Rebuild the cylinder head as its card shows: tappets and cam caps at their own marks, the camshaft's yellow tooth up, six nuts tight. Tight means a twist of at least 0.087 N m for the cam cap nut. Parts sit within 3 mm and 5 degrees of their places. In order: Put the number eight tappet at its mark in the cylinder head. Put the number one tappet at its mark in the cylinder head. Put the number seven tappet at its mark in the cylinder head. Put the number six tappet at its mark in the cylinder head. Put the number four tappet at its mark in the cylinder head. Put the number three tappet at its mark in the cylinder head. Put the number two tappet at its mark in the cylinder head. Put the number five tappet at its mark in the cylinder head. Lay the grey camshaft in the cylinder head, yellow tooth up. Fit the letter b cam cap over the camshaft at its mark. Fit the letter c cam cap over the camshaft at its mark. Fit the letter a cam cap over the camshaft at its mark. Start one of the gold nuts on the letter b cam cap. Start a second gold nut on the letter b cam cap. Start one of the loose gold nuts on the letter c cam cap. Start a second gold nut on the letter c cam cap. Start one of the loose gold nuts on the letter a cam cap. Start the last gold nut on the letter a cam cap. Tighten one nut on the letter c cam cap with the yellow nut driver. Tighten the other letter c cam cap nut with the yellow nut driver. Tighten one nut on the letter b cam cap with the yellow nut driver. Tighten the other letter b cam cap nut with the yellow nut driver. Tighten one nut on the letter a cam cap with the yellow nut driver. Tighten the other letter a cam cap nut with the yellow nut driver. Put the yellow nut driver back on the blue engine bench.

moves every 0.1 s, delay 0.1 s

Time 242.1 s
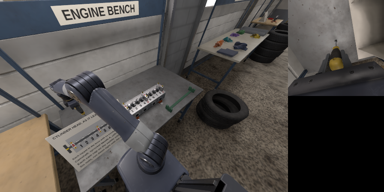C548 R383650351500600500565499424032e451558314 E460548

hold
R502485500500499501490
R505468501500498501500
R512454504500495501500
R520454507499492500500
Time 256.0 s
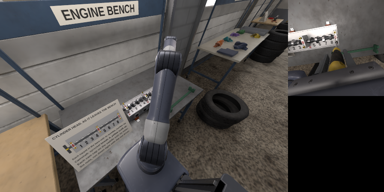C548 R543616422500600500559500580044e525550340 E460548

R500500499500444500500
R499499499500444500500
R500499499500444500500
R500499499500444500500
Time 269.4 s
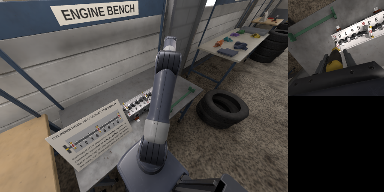C548 R543616422501600500430500429045e525550340 E460548

R500499499500443501500
R500499499500442501500
R500499499500442500500
R499500499500441500500
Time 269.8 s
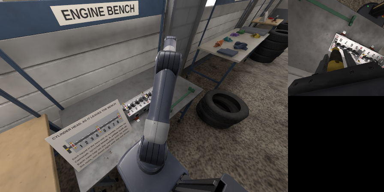C548 R543616423500600500498500400045e525551340 E460548

R499500499500442500500
R500499499500442500500
R500499499500441500500
R500499499500441500500
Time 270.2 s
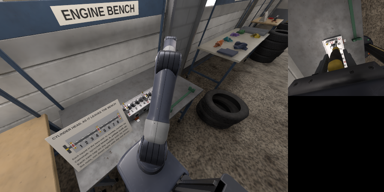C548 R543616423500600500581500442045e525550340 E460548

R500499499499441500500
R500499499499441500500
R500500499500441500500
R500500499500442500500
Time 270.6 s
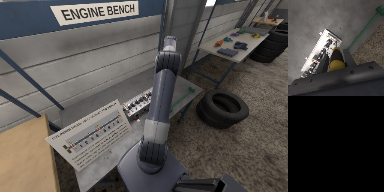C548 R543616422500600500597500525045e525550340 E460548

R500499499500441500500
R500499499500442500500
R500499499500443500500
R500499499500441500500
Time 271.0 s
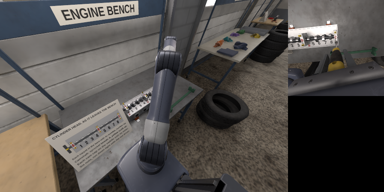C548 R543616422500600500552500585045e525550340 E460548

R499499499499442500500
R499499499499441500500
R500500499500442500500
R500500499500442501500
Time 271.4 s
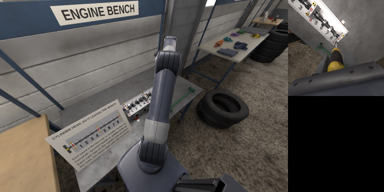C548 R543616422501600499458501591045e525551340 E460548

R500499499500447501500
R500499499500467500500
R500499499500487500500
hold
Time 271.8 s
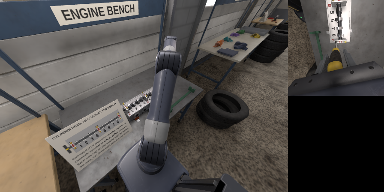C548 R543616422500600499419501559045e525551340 E460548

hold
R500499499501501500460
R500499499501501500460
R500499499500500500460
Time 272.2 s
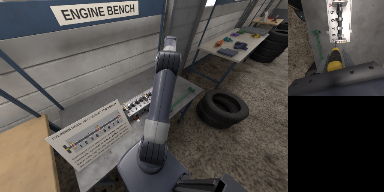C548 R543616423500600500419500559031e525550340 E460548

hold
R499500499500504500500
R499500498500524500500
R500500499500546500500
